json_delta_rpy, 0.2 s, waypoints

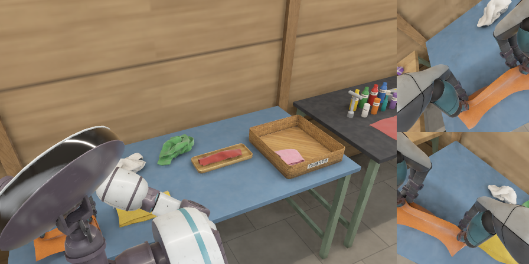R 680 37 916, -38 0 -92, 92 0 -38, 0, tips 23 44 154, 32 64 155, 3 61 154. L 680 219 916, -37 0 -93, -93 0 37, 0, tips 22 -41 154, 29 -60 154, 7 -62 154. Base. Camera -343 -73 1898, 78 -30 -55, -38 -92 -4

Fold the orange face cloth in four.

{"right": {"position": {"x": 26.3, "y": 0.6, "z": -19.0}, "rotation": {"roll": 0.0, "pitch": 6.3, "yaw": 0.1}, "thumb": {"thumb_x": 3.3, "thumb_y": 37.0, "thumb_z": -16.1}, "index": {"index_x": -3.7, "index_y": -22.6, "index_z": -11.0}, "middle": {"middle_x": 3.4, "middle_y": -10.5, "middle_z": -6.1}}, "left": {"position": {"x": 26.0, "y": -0.6, "z": -19.3}, "rotation": {"roll": 0.0, "pitch": 6.6, "yaw": 0.0}, "thumb": {"thumb_x": 3.7, "thumb_y": -36.6, "thumb_z": -15.2}, "index": {"index_x": -0.9, "index_y": 22.0, "index_z": -10.7}, "middle": {"middle_x": -0.4, "middle_y": 9.6, "middle_z": -5.5}}, "base": {"forward": 0.0, "left": -0.5, "turn_left": 0.0}}
